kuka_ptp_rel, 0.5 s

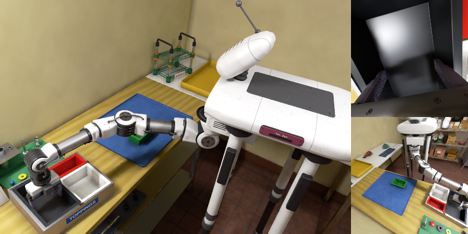R joints -20 96 -100 50 -79 88 86, 722 476 49, -2 -2 -100, -29 -96 2, 96. Torso joints 638. Base. Camera 70 1000 1039, 25 -77 -58, -92 -38 11

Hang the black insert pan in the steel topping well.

PTP_REL {A1 -0.38, A2 -0.35, A3 -0.44, A4 -0.72, A5 -0.99, A6 -1.60, A7 -0.14}
GRIP(100.8)
